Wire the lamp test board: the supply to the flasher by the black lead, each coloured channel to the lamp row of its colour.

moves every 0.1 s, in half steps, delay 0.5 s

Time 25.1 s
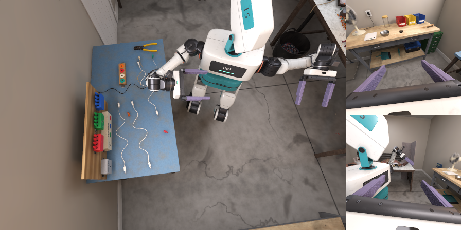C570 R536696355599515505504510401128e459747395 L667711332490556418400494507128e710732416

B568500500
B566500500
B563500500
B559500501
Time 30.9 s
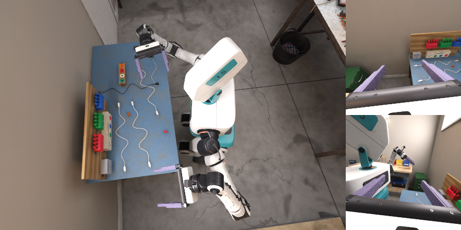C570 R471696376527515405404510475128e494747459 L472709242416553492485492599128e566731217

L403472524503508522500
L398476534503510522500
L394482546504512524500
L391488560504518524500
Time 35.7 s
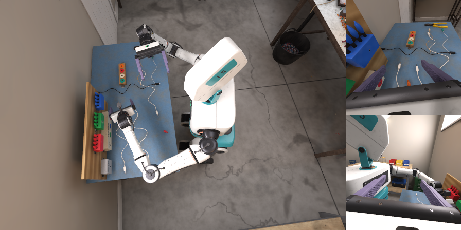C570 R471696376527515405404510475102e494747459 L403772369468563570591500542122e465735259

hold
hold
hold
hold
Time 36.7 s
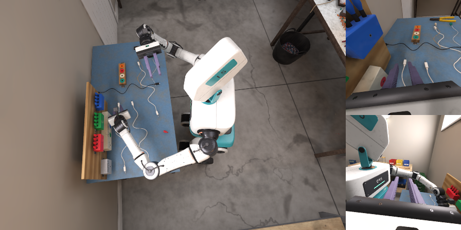C570 R471696376527515405404510475034e494747459 L396782368467563570591500542034e465740262

L492536520
L495526511
L496518505
L499510503
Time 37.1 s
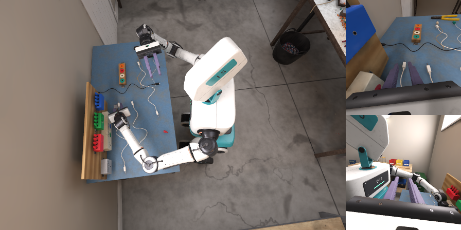C570 R471696376527515405404510475034e494747459 L393790377467563570591500542034e463744272

hold
hold
L500500500500498500466
hold
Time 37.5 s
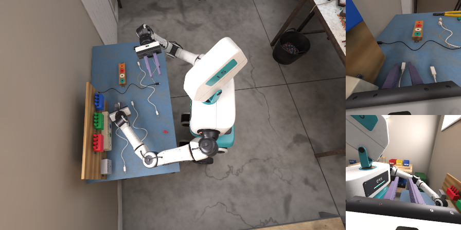C570 R471696376527515405404510475034e494747459 L392796381467563570591500542034e463747276

L500498500500500500500
hold
hold
hold
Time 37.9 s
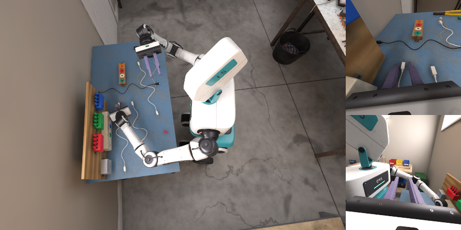C570 R471696376527515405404510475034e494747459 L392796381467563570590500543034e463747276

hold
hold
L507468493
L516434487
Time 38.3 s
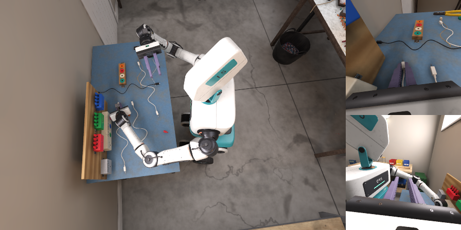C570 R471696376527515405404510475034e494747459 L392796381467563570590500543012e463747276

L522412483
L526408481
L523406477500498500500
L521412474500492500500
L516440470499480498500
L508474466499470498500
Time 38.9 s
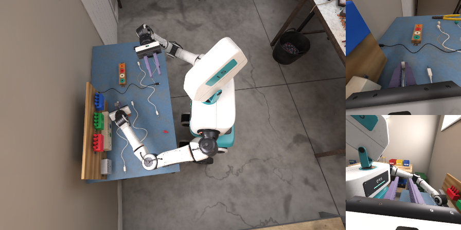C570 R471696376527515405404510475034e494747459 L395784378466563570590500543012e463741271

L504494466500466500500
L501500468500466500500
L501500468500466500500e503492491
L502498467502464499500
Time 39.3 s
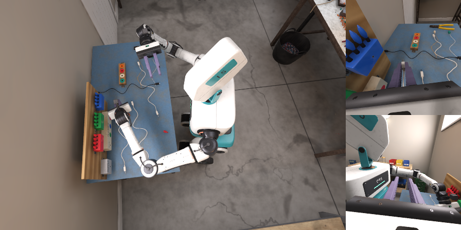C570 R471696376527515405404510475034e494747459 L400766372461563567587500550012e463731262

L504492466502464499500
L505490468500464500500
L507488467500466500500
L507488467499466498500
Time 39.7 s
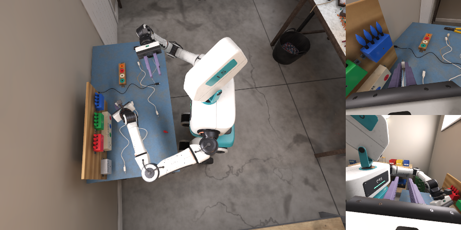C570 R471696376527515405404510475034e494747459 L400765365445563555571501571012e465729258

L508494466499464498500
L508498466500464500500
L508506466500466500500e492494520
L507518464500466500500
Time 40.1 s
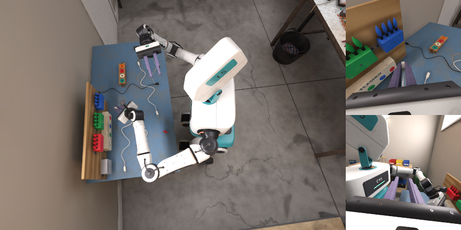C570 R471696376527515405404510475034e494747459 L401763357432563539549500587012e465729259

L508532466500464500500
L509548463499464498500
L501566461499466498500
L490578463500470500500
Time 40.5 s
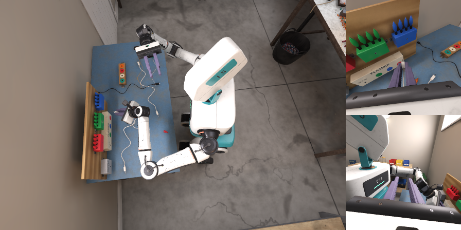C570 R471696376527515405404510475034e494747459 L403763350425563519525500597012e463728262

L476566475498480501500
L467546486498492501500
L475524495500498500500
L489510498
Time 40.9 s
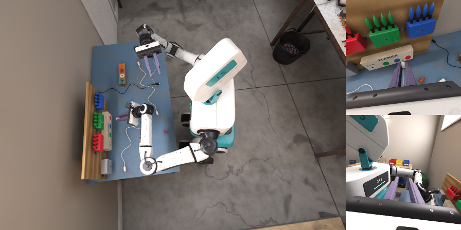C570 R471696376527515405404510475034e493747459 L404773341423563499498500600012e462733267

L497502499
hold
hold
hold
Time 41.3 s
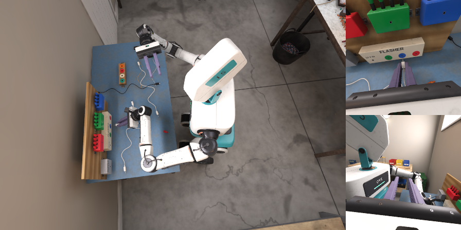C570 R471696376527515405404510475034e493747459 L398784338423563491488501599012e462739270

hold
L492500498
L482502495
L481500496
L483500497
L484500498
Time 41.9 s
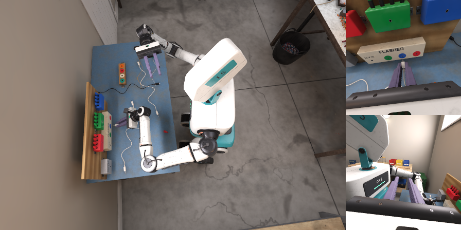C570 R471696376527515405404510475034e493747459 L398784338423563491489500599012e462739270

L486500500
L487500499
L489498498
L492498498
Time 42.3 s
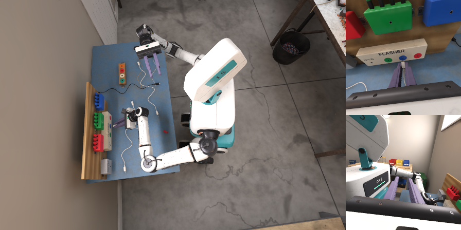C570 R471696376527515405404510475034e493747459 L394784337423563491488501599012e462739269

hold
hold
L484498498
L473498496
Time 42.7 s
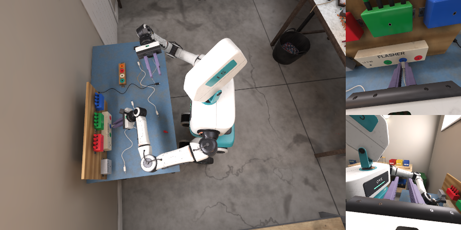C570 R471696376527515405404510475034e493747459 L392784337423563491489500599012e462739270

L471498495501500502500
L467498493
L470498494
L472498494
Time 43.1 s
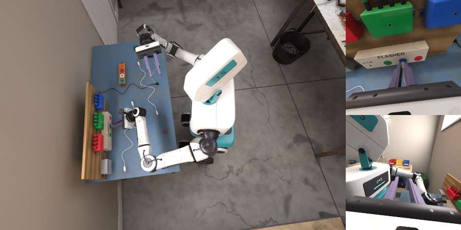C570 R471696376527515405404510475034e493747459 L391784337423564491489501599012e462739270

L482498495
L493498497
L502498499
L504498499
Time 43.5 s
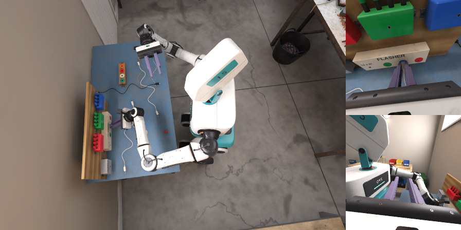C570 R472696376527515405404509475034e493747459 L390784336425565491489501599012e462738271

L500498500
L494496499e499492503
hold
hold
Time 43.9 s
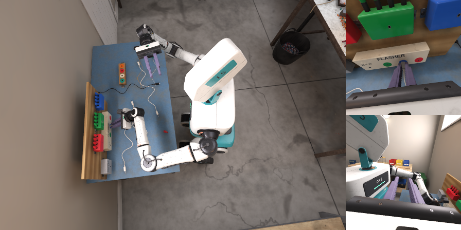C570 R471696376527515405404510475034e493747459 L390785336424564491489500599012e462739270

hold
hold
L500500500500500500500
hold
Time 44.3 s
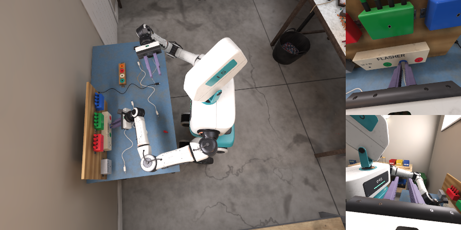C570 R471696376527515405404510475034e494747459 L390784336424564491489500599012e462738270

hold
hold
L500500500500500500522
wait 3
L500498500
L513476501499500503500
L531448503
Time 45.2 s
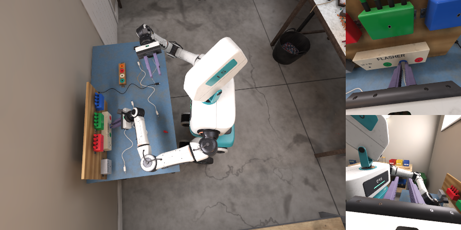C570 R471696376527515405404510475034e494747459 L390784336424564491489500599020e462738270

L545440513501510497500
L547448524501520494500
L539474530501528494500
L525498531498532494500
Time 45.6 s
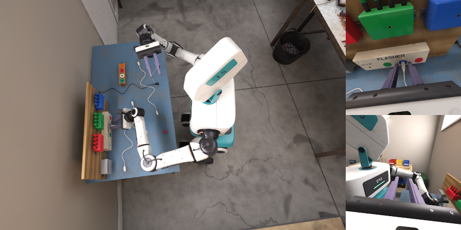C570 R471696376527515405404510475034e494747459 L391782337423563491489500599034e462737270

L517510529498534494500
L515512531499536496500
L517512532501536497500
L517510532501536497500
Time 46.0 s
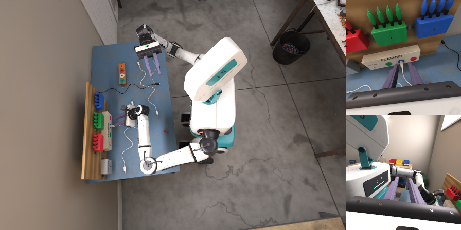C570 R471696376527515405404510475034e494747459 L400772341424565502502500600034e463733265

L518510531501536497500e509492477
L519510528499534498500e508494480
L519510528500534500500e509500482
L518512531500536500500
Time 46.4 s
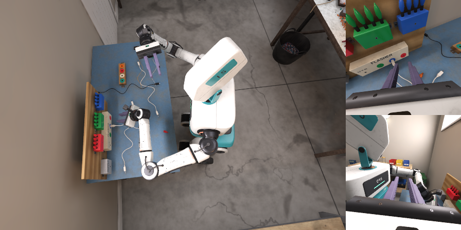C570 R471696376527515405404510475034e494747459 L404774348429568521529500596034e465733260

L518512531500536500500
L519510528502536499500
L520510527503534501500
L522510529502534503500
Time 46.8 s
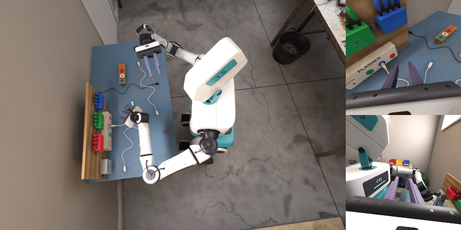C570 R471696376527515405404510475034e494747459 L408776354438569538553500585034e467732255

L520512530501536502500
L519510528503536501500
L520508527504534502500
L522508526504534502500
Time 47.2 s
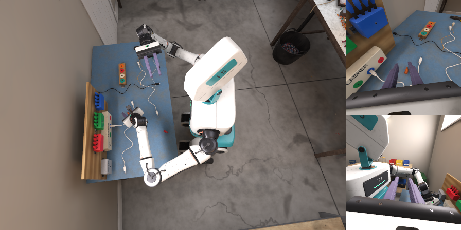C570 R471696376527515405404510475034e494747459 L412779361451568554574500568034e468733252

L518508524504530502500
L514506517504524502500e497504507
L509504511503514501500
L503500505501506502500
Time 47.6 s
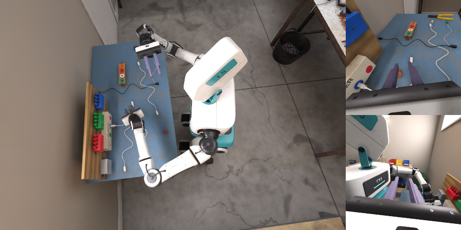C570 R471696376527515405404510475034e494747459 L417781367466566567589500546034e468733252

L501502502500502500500
hold
L500500500
hold
